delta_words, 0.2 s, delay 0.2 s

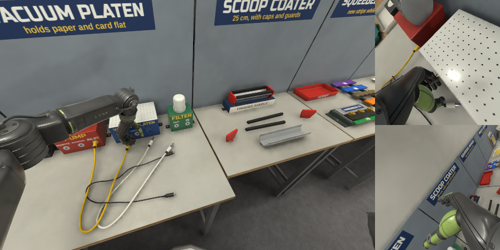R 146 -29 415, -66 19 73, 74 3 67, 96, tips 15 -12 123, 21 106 124, 4 106 125, -13 107 122, -28 104 102. L -234 521 464, 40 91 10, 91 -41 12, 27, tips 14 -26 124, 22 -70 126, 4 -67 126, -12 -67 122, -28 -69 109. Base. Camera 1402, 0 69 72, 100 0 0

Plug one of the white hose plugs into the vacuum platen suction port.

R away 1 tipaway 0 L right 26 up 10 near 6 tipnear 1 cw 12 tipleft 12 close 2t501499501i500503500m500500500r500500500l500500500 B499500500
